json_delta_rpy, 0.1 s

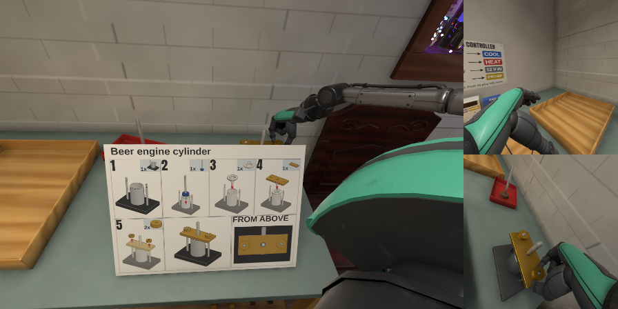R 403 -546 142, -1 0 -100, 100 0 -1, 15, tips 15 26 125, 15 69 126, 7 43 72, -10 40 64, -22 40 58. L 485 249 204, 61 -41 -67, -78 -48 -41, 96, tips 15 12 123, 21 -106 124, 4 -106 125, -13 -107 122, -28 -104 102. Base. Head -41 37. Camera 107 -57 555, 54 -53 -66, -65 -75 6

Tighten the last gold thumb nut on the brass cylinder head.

{"right": {"grip": 0.14, "thumb": {"thumb_x": -5.7, "thumb_y": 2.7, "thumb_z": 0.0}, "index": {"index_x": 5.6, "index_y": -2.7, "index_z": -0.1}}}
